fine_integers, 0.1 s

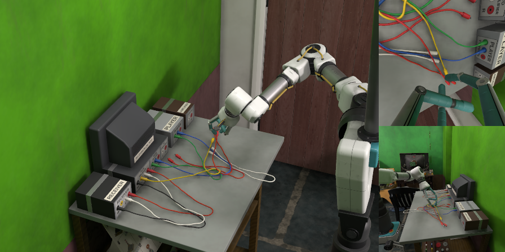R 602 -312 95, 38 -37 -85, 61 -58 53, 41, tips 0 53 154, 12 7 200, -11 7 199. Base. Camera -83 1517 1454, 34 -76 -56, -92 -40 -1
60245,-31190,9498,23975,10246,2842,4058,0,5336,15406,1193,680,19976,-1121,656,19931,0,0,0

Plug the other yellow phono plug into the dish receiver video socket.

61567,-32098,8486,24368,8219,2372,4027,0,5334,15402,1172,634,19934,-1117,644,19935,14,-6,0
